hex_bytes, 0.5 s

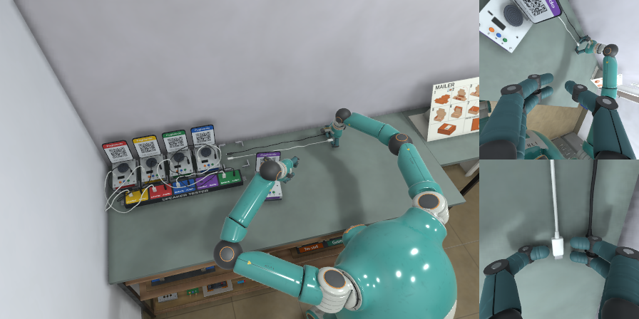R 469 1386 1148, -3 98 18, -22 -18 96, 28, tips 0 -22 128, 12 23 130, -12 22 130. L 196 1090 757, 44 72 53, 52 -69 50, 17, tips 0 18 145, 12 -17 146, -12 -17 146. Base. Camera 1388, -1 80 59, 100 1 0

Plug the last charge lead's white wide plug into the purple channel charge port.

80080481C800800800DAA8008377E98007BE7F08007BE7F3800803806800800800DC5800800800800800800800800800800800800
